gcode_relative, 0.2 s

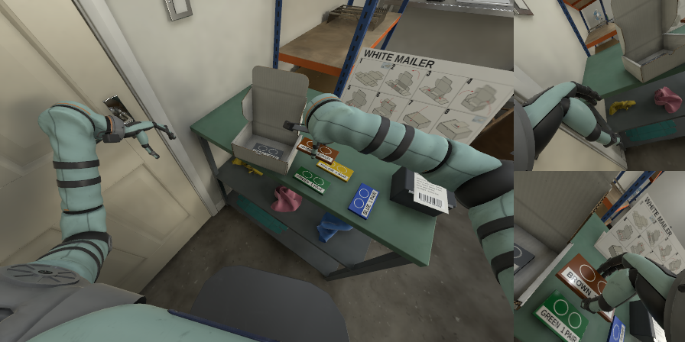R 529 -76 114, 0 0 -100, 91 -41 0, 50, tips 13 8 104, 18 71 105, 3 72 105. L 447 394 122, 3 -35 -94, -99 13 -8, 68, tips 12 1 104, 18 -80 106, 3 -80 105. Base. Camera 140 19 501, 57 15 -81, 21 -98 -3

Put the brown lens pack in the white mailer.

T1 G91 G1 X-17.8 Y40.4 Z0.1 A-0.2 B-0.5 C3.1 S35.9
T2 G91 G1 X0.0 Y0.0 Z0.0 A0.0 B0.0 C0.0 S68.3
